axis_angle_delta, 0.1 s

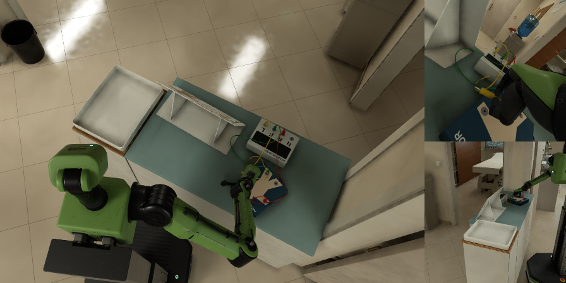R 366 -486 916, 15 -11 -98, 91 -38 18, 0, tips 17 36 106, 19 54 108, 6 44 66, -10 42 58. Base. Camera -171 -323 2526, 39 1 -92, 11 -99 3

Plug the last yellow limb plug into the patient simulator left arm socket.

position: 0.5 0.0 0.2; rotation: -0.37 -0.04 0.93 9.8; thumb: 0.0 0.3 -0.1; index: 0.0 -0.3 -0.1; middle: 0.0 0.0 0.0; ring: 0.0 -0.1 0.1
base: 0.0 0.0 0.0
